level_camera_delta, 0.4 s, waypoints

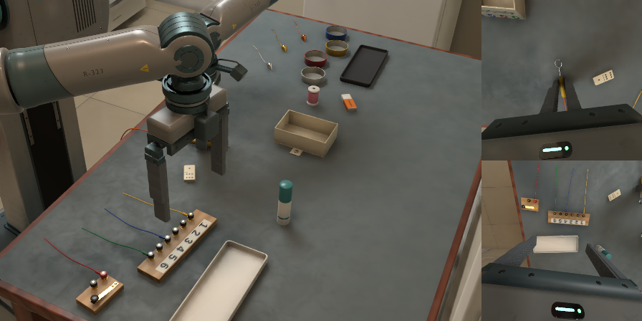R -69 681 758, 0 100 0, 60 0 80, 128. L -71 858 1116, 0 100 0, -24 0 -97, 17. Camera 1653, 1 63 77, 100 -1 0

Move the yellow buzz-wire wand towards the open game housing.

R500500500500500500500 L500500500500500500495
